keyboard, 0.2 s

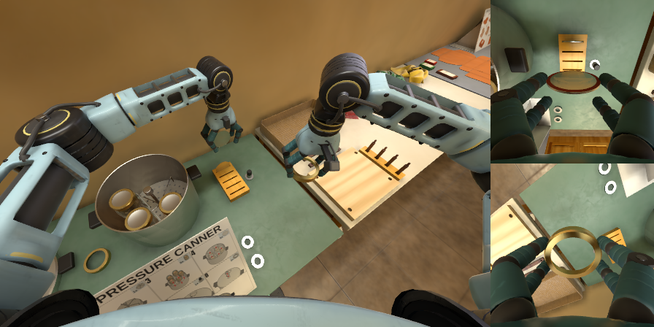R 151 367 264, 0 100 0, -100 0 -3, 60, tips 18 -37 131, 19 39 131, -19 39 131, -19 -38 131. L -74 432 418, -1 100 1, 85 0 53, 64, tips 19 42 131, 19 -39 131, -19 -37 131, -19 37 131. Base. Head 0 53. Camera 684, 0 80 60, 100 0 0

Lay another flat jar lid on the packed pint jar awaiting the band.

R> d1 x16 index 0 0 -1 middle 0 0 -1 L> d1 x15 B -2 2 0.8
